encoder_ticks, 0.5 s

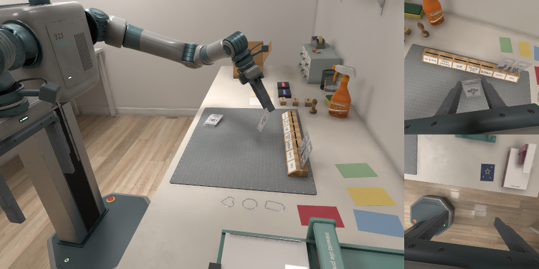R joints 13 111 -20 129 -77 73 -149, 366 -507 241, 0 0 -100, 0 -100 0, 128. L joints 63 24 -57 88 42 -89 71, 783 135 143, 47 -4 -88, 32 -92 21, 53. Torso joints 692. Base. Camera 773 -828 564, -22 84 -49, 97 22 -7
2196,3311,1823,3511,1171,2877,348,128,2763,2316,1404,3048,2531,1038,2858,53,692,0,0,2048

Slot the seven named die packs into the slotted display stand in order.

2197,3313,1823,3512,1173,2877,348,128,2802,2208,1295,2851,2357,1281,2701,47,691,0,0,2048
